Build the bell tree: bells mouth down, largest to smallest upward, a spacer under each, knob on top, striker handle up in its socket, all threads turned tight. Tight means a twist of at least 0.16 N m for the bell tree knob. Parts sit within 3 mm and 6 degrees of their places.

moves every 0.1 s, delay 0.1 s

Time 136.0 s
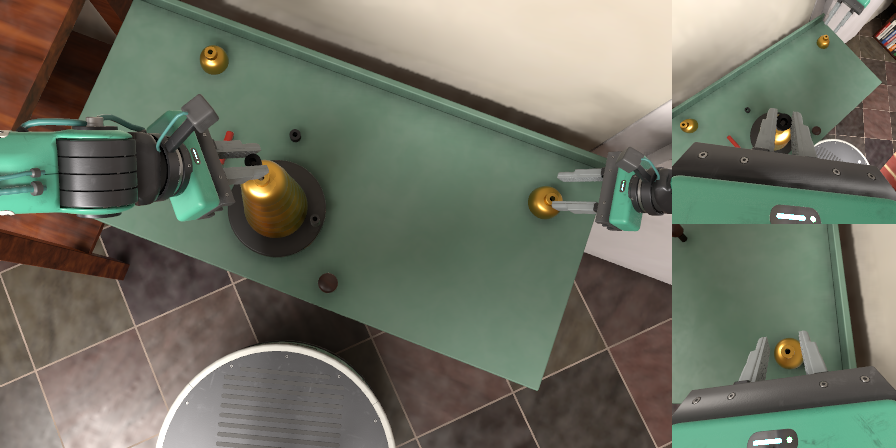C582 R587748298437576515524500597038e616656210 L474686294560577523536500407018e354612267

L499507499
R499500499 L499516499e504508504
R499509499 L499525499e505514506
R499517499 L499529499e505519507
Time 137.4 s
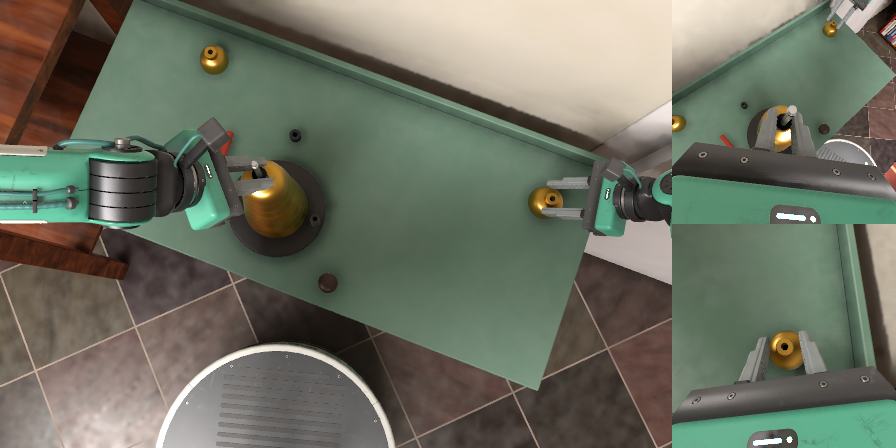C582 R587761298437576515524500597038e613664214 L474703294560576523536500407018e356623270

R498498500
hold
hold
hold
R499498499500500500462 L499500499500500500520
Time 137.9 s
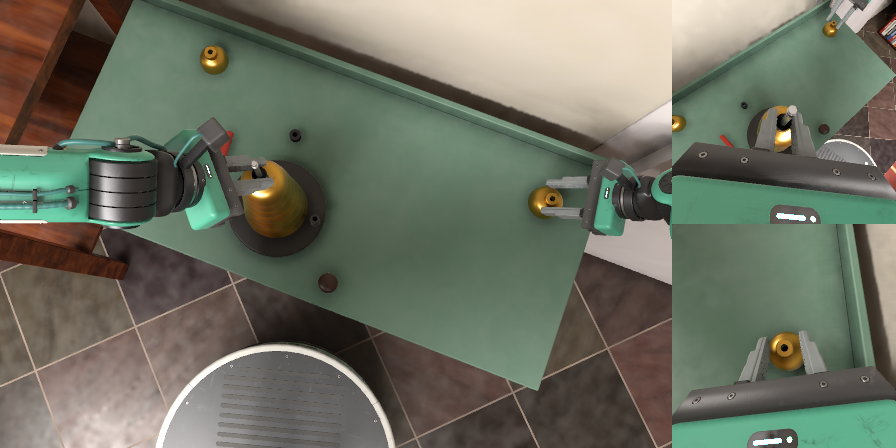C582 R587760298437576515524500597038e612664214 L474703294560576523536500407018e356623270

hold
hold
hold
R499493499 L494497497
R499483499 L486495493
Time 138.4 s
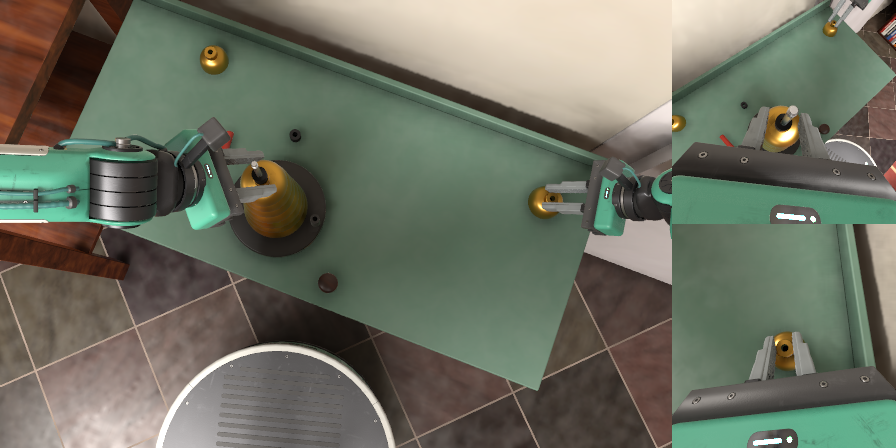C582 R587760298437576515524500597022e613664214 L474703294560577523536500407038e356624271

R493470499 L476495494
R484459499 L468498499
R473455499 L469507512e485494489
R463458498500498500500 L478518528
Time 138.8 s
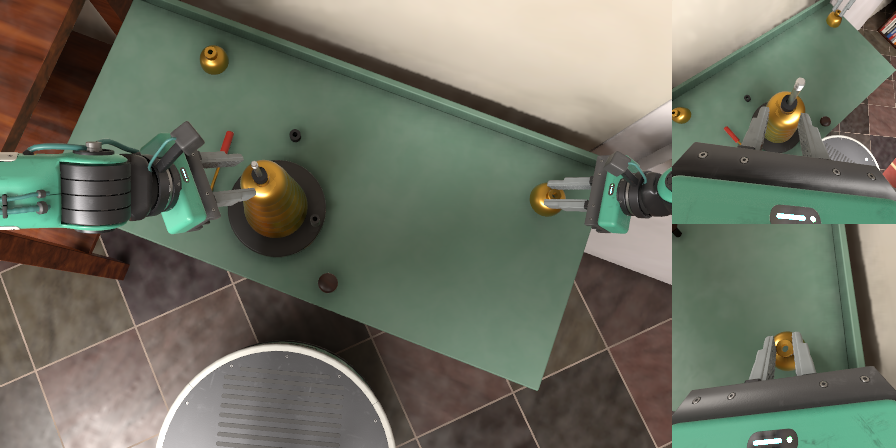C582 R584750298438577516524500597022e616658210 L465702293560577523536500407038e348622266

R457462498500497500500e503482500 L486526540e505512505
R454463499500496500500e501483503 L489530544e506524507
R454463498500496501500e500485505 L488530542
R453462497500496501500 L487528542
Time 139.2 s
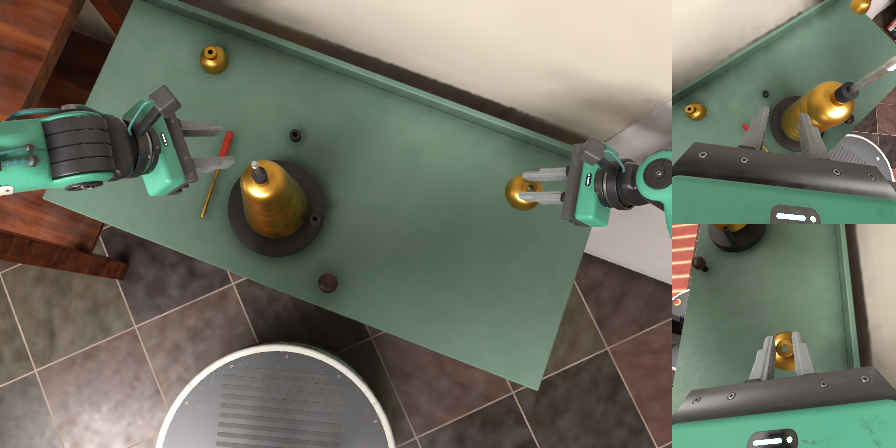C582 R567734298438577514521500598022e618649208 L459712308560576523535500407038e348626266

R453462497500496500500 L487527542
R453462497500496500500 L487529543
R453462498500496500500e494488515 L487529543
R454463498500497501500e493485517 L488529543
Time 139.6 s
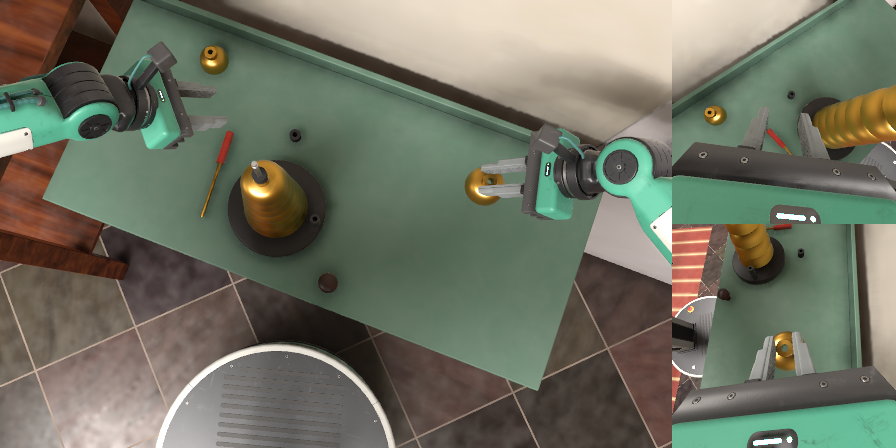C582 R548718297437577510516500599022e618644210 L454724326560576523535500406038e351639268

R454462498500496501500 L488528543
R455463497500496500500 L488529542
R453462498500496500500 L488528542
R454464497500497500500e486485524 L489527541e535533507
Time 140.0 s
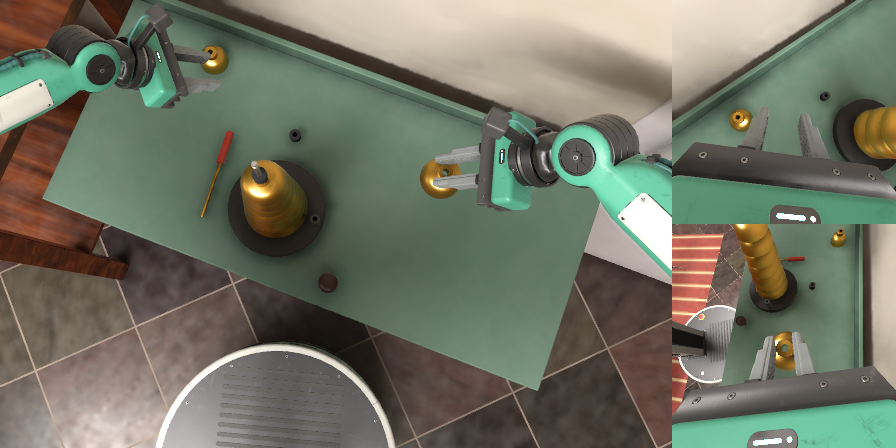C582 R529703296436577507510500599022e615638217 L449737345561576522535499406038e357656270

R454462497500497501500e485483524 L490524536
R455462497500496501500e482483526 L493518528
R454463497500496500500e480483527 L495513518
R453463497500496500500e477481528
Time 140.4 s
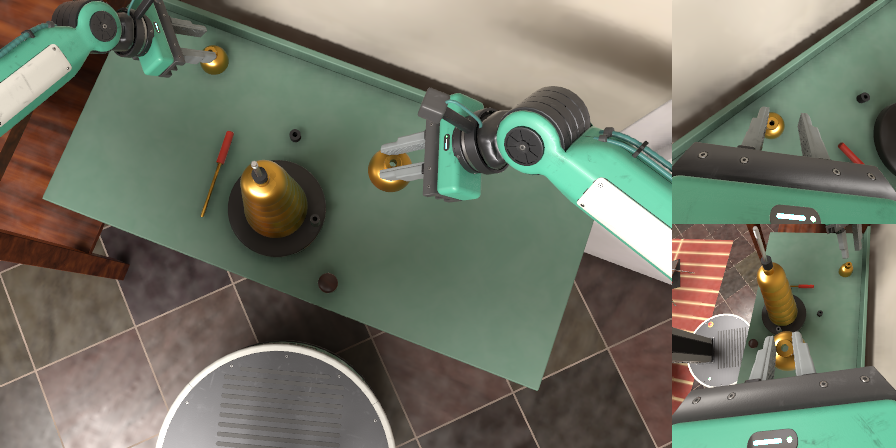C582 R510688295436577504506500600022e609631226 L445747360561576522535499406038e370668272

R453467497500497500500 L499500500
R451473498501497500500
R451482498501497501500e469488530
R450491498500498501500
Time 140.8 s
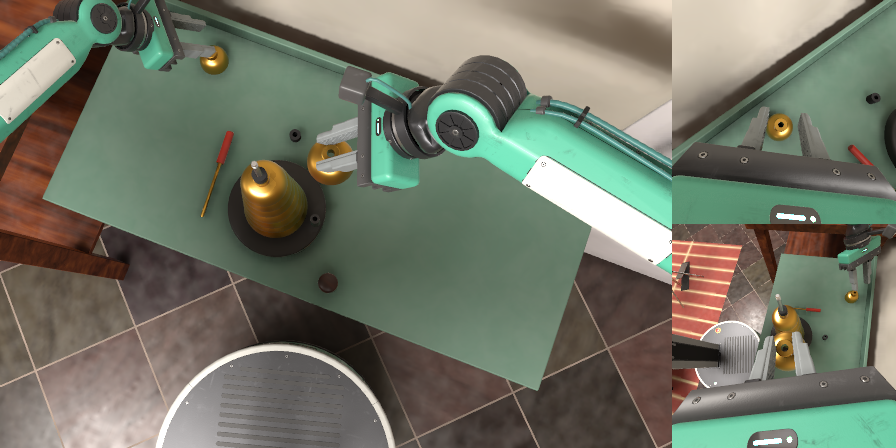C582 R490675295436577501501500600022e599624238 L444749363561576523536500407038e372669273

R456498498 L500499499
R465502498
R477502498
R490501498
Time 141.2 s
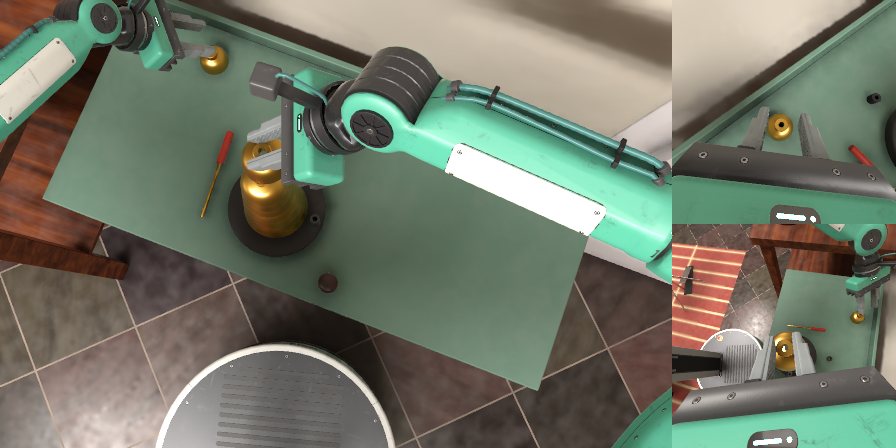C582 R472674294436577499499500600022e587621248 L444749363561576523536500407038e373669273

hold
hold
hold
hold
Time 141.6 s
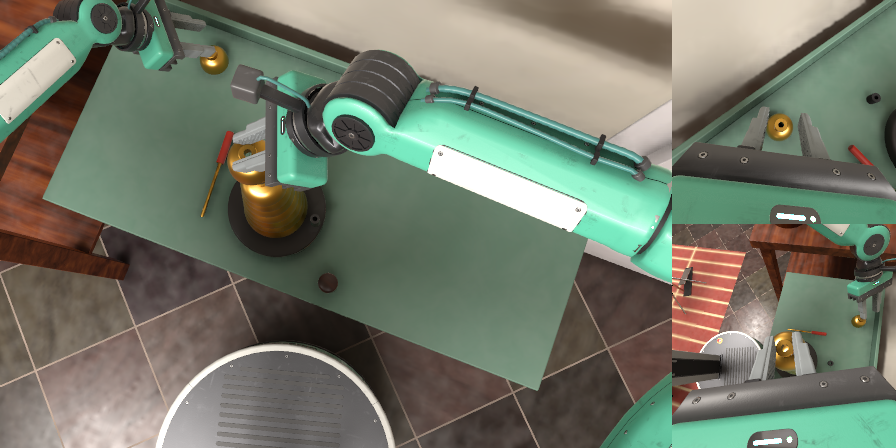C582 R469674294436576499499500600022e586621249 L444749363560576523536500407038e373669273

hold
R501499498 L501498498
R502499498
hold
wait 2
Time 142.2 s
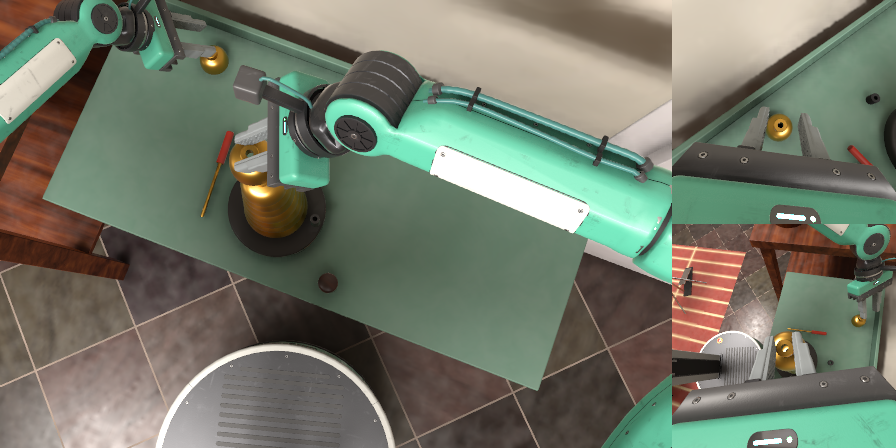C582 R470675294436576499499500600022e586621249 L444749363560576523536500407038e373669273

R499505499
R499511499e496506504
R500515499e496506504
R500515499
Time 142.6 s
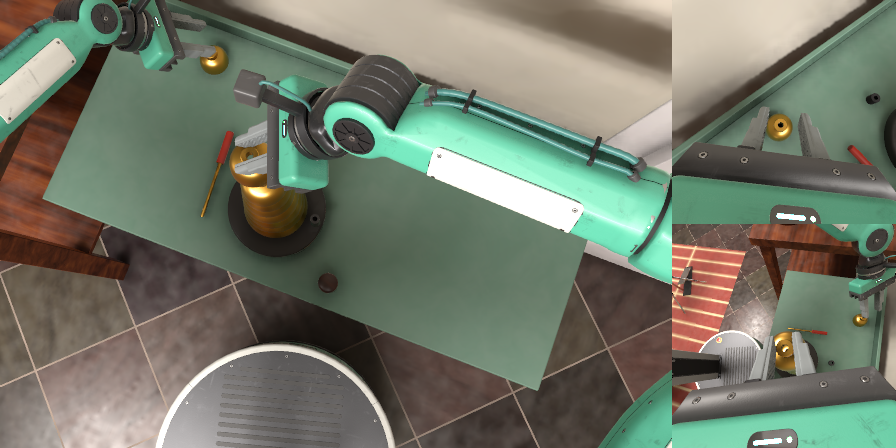C582 R469678294436576499499500600022e586622250 L444749363560576523536500407038e373669273

R500513498
R500509498
R500506499
R501505499
